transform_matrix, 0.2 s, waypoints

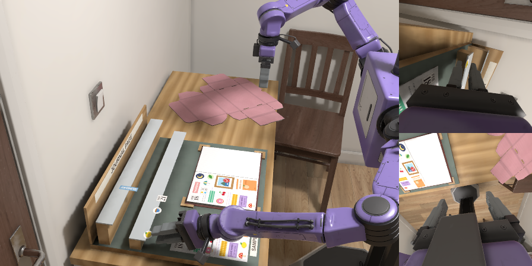R 459 -80 285, 0 0 -100, 0 -100 0, 94. L 687 486 67, 92 0 -38, 38 0 92, 19. Base. Camera 455 1256 919, 14 -82 -55, -98 -18 2
right matrix: 1.000 -0.001 0.000 0.459 -0.001 -1.000 0.000 -0.080 0.000 0.000 -1.000 0.285; gripper: 0.094
left matrix: -0.001 0.380 0.925 0.687 1.000 -0.004 0.003 0.486 0.005 0.925 -0.380 0.067; gripper: 0.019
base: 0.000 0.000 0.000

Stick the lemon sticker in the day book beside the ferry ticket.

right matrix: 1.000 -0.002 0.000 0.459 -0.002 -1.000 0.001 -0.080 0.000 -0.001 -1.000 0.285
left matrix: -0.003 0.387 0.922 0.703 1.000 0.001 0.003 0.486 0.000 0.922 -0.387 0.067
base: 0.000 0.000 0.001
